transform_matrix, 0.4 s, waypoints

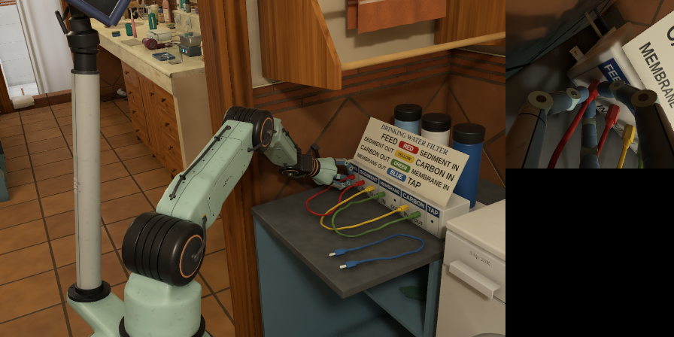R 773 197 767, 86 -18 -49, -2 -95 31, 12, tips 0 -10 145, 17 10 147, -11 5 148. Base. Camera -432 -716 1487, 60 69 -41, 73 -68 -7
matrix: 0.516 -0.024 0.856 0.773 0.251 -0.951 -0.178 0.197 0.819 0.307 -0.485 0.767; gripper: 0.012; thumb: 0.000 -0.010 0.145; index: 0.017 0.010 0.147; middle: -0.011 0.005 0.148
base: 0.000 0.000 0.000

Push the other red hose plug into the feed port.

matrix: 0.507 -0.028 0.862 0.777 0.253 -0.951 -0.179 0.196 0.824 0.309 -0.475 0.769; gripper: 0.000; thumb: 0.000 -0.008 0.147; middle: -0.006 0.003 0.146
